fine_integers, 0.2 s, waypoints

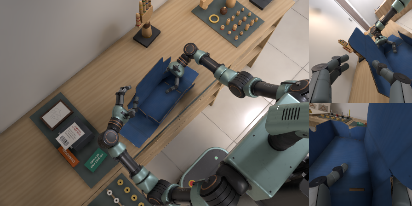R 593 -44 24, 0 91 -41, 97 11 23, 59, tips 0 -38 145, 12 38 146, -12 38 146. L 598 147 222, 39 -90 -18, -62 -11 -78, 55, tips 0 37 145, 12 -35 147, -12 -35 147. Base. Camera 158 432 1402, 27 -26 -93, -71 -71 -1
59253,-4371,2350,-13393,-17362,-11186,5899,0,-3807,14501,1151,3809,14640,-1152,3793,14627,59772,14732,22174,11661,-19779,18946,5464,0,3651,14546,1151,-3520,14691,-1152,-3526,14685,0,0,0

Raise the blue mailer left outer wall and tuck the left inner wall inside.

58768,-4360,647,-13428,-17628,-11252,6557,0,-4884,14553,1152,2939,14582,-1151,3843,14672,62395,12438,21603,11075,-20371,19633,5517,0,3682,14549,1151,-3555,14695,-1151,-3541,14689,-6,18,1
